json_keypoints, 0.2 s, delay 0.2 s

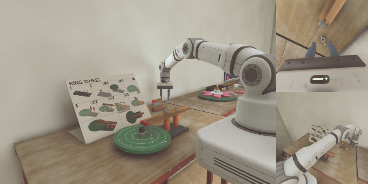R 757 -267 60, 0 1 -100, 74 68 1, 38. Base. Camera -136 612 370, 80 -57 -20, -59 -81 -3
{"arm": {"points": [756.7, -267.6, 180.0, 735.7, -286.2, 59.8, 778.4, -247.0, 60.3]}, "base": [0.0, 0.0, 0.000]}

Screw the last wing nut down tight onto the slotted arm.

{"arm": {"points": [759.4, -266.6, 167.5, 738.4, -285.2, 47.3, 781.2, -246.1, 47.8]}}
